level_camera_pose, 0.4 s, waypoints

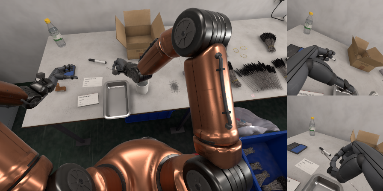R -155 575 481, -67 74 5, -10 -16 98, 0, tips 15 32 90, 16 42 91, 5 36 57, -8 34 51. L -337 546 447, 85 30 44, 50 -16 -85, 81, tips 13 10 103, 18 -89 104, 3 -89 105, -11 -90 102. Camera 809, 0 87 50, 100 0 0
R461644370433574505490484598000t500500500i500500500m500500500r500500500 L416636362585530544550484415081t500500500i500500500m500500500r500500500

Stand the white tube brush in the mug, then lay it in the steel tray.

R454641360436577501468472591000t501504498i501496498m500500497r500500498
